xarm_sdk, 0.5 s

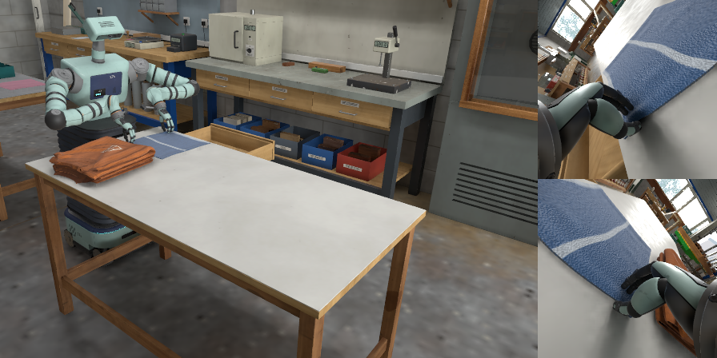R 432 -98 813, 5 0 -100, 100 0 5, 24, tips 13 22 104, 18 59 105, 3 59 105. L 437 132 813, 5 0 -100, -100 0 -5, 22, tips 13 -23 104, 18 -57 105, 3 -58 105. Base. Camera 2297 -1364 1575, -56 72 -40, 78 63 3
right.set_servo_cartesian([432.1, -98.0, 813.0, 177.3, 0.1, 89.8])
right.set_gripper_position(256)
right.move_thumb(12.9, 21.8, 104.0)
right.move_index(17.6, 58.6, 105.2)
right.move_middle(3.5, 58.7, 104.9)
left.set_servo_cartesian([436.7, 131.9, 813.1, -177.3, -0.1, -90.3])
left.set_gripper_position(236)
left.move_thumb(13.2, -22.8, 103.6)
left.move_index(17.7, -57.4, 104.5)
left.move_middle(3.1, -58.1, 104.7)
base.move(0.0, 0.0, 0.0)

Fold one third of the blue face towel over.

right.set_servo_cartesian([435.8, -97.8, 811.6, 176.9, 0.0, 89.8])
right.set_gripper_position(0)
right.move_thumb(15.9, 52.6, 92.6)
right.move_index(16.7, 36.8, 98.3)
right.move_middle(3.5, 46.6, 100.8)
left.set_servo_cartesian([440.3, 132.4, 811.8, -176.8, 0.0, -90.3])
left.set_gripper_position(0)
left.move_thumb(16.4, -54.4, 90.5)
left.move_index(16.7, -34.5, 96.1)
left.move_middle(3.8, -45.5, 100.7)
base.move(0.0, 0.1, 0.0)
